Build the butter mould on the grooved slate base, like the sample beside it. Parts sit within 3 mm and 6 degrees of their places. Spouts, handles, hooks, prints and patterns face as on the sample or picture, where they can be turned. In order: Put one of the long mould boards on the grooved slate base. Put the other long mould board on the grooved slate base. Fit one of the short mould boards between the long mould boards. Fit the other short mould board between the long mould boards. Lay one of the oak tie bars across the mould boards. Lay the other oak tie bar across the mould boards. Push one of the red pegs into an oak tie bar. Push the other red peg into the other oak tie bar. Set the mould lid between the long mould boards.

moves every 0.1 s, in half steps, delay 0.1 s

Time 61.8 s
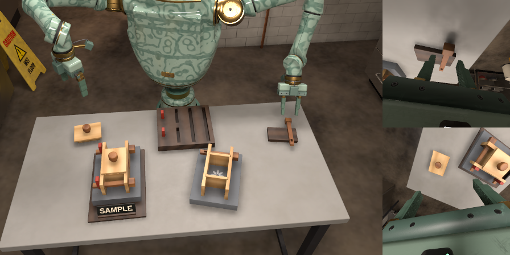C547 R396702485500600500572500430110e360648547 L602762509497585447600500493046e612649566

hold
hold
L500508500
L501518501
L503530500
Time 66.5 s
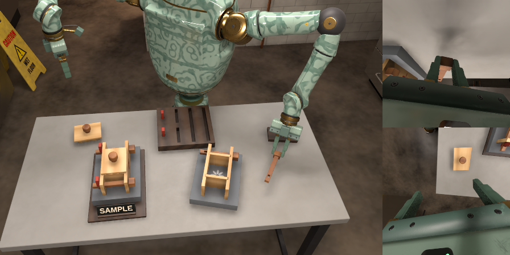C547 R381702515500600500539500408110e371648586 L579764456476585454589500454025e611651503

B502507481
hold
hold
hold
hold
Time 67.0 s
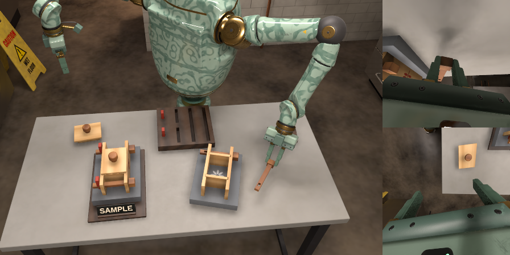C547 R379702520500600500532500405110e375648592 L573764448473585455586500449025e609651493

hold
L500486500500502500500
L499474496500506500500
L495470480500518500500
L491472462500534500500
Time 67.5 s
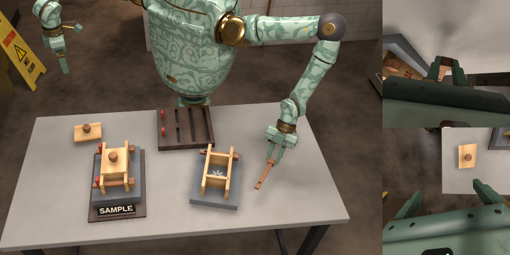C547 R379702520500600500532500405110e375648592 L573761448472585456585500447025e608648494

L492480442500550500500
L492490430500560500500
L492494428500564500500
L490494429500564500500
L488494429500566500500
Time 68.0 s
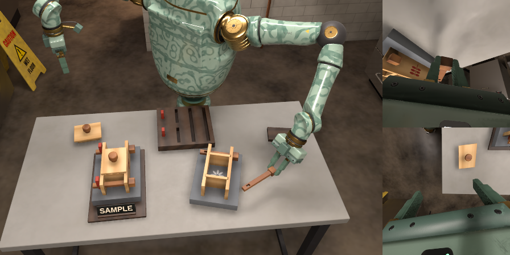C547 R379702520500600500532500405110e375648592 L571757432455585474550500414025e612659496

L489494430501566499500
L492494433500560500500
L494496442500554500500
L495506460500538500500
L499518479500522500500
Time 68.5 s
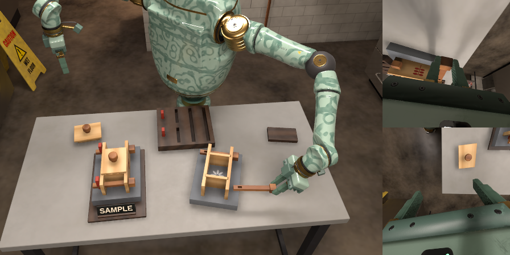C547 R379702520500600500532500405110e375648592 L568755413447585504493500400025e600673474

L500520492
L500516500499502499500
L500510503
L499504501
hold
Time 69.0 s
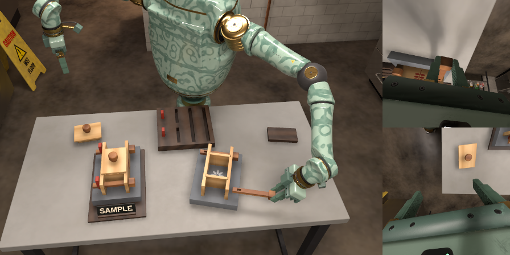C547 R379702520500600500532500405110e375648592 L567759410448585509483500401025e595678469

hold
hold
L499498501
L494500503
L491500503
L491498503
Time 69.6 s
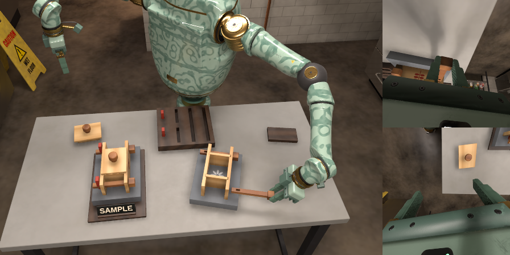C547 R379702520500600500532500405110e375648592 L566760410448585509483500401025e595678469

L491498503
L491498503
L491500503
L491500503501500499500
L491498503
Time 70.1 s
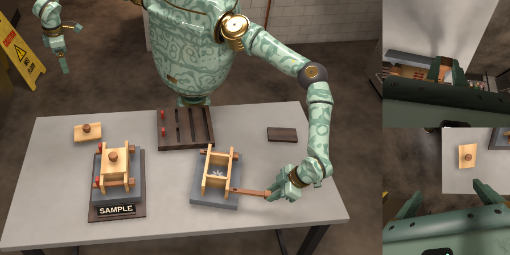C547 R379702520500600500532500405110e375648592 L564760411449585509483500401025e595678469

L491498503
hold
L499500501
hold
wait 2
L489498503
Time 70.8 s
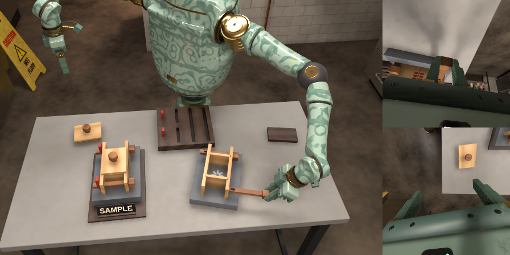C547 R379702520500600500532500405110e375648592 L562760411449585509483500401025e595677469

L473498506
L456498509499500501500
L443498510
L440498510
L445498511
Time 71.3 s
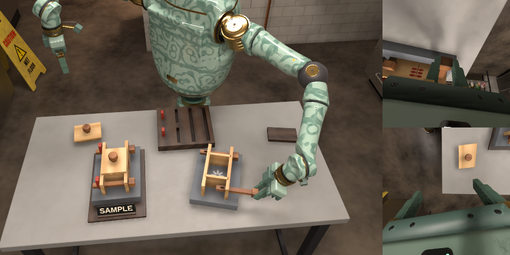C547 R379702520500600500532500405110e375648592 L552760413449585509483500401025e596677469

L460498507
L474498505
L483498502
L487498504
L491498503
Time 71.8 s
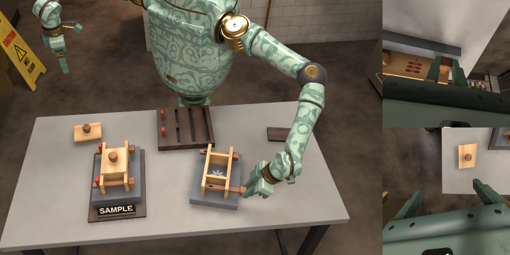C547 R379702520500600500532500405110e375648592 L543760414449585509483500401025e595677469

hold
hold
hold
L493498501
L484498504
L473498506
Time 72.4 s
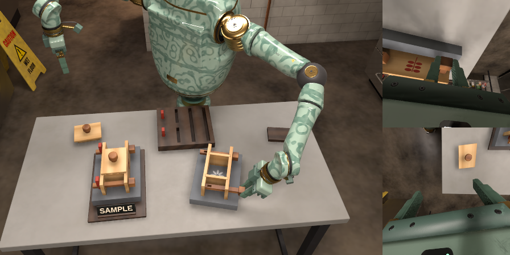C547 R379702520500600500532500405110e375648592 L542759415449585509483500401025e594677468

L467498506
L472498505
L482498504
L489500503
L491500503
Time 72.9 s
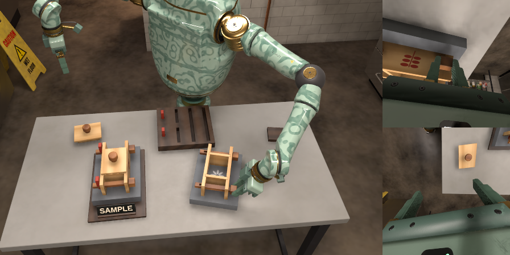C547 R379702520500600500532500405110e375648592 L535759416449585509483500401025e593678467

hold
hold
hold
L500498500500502500515
hold
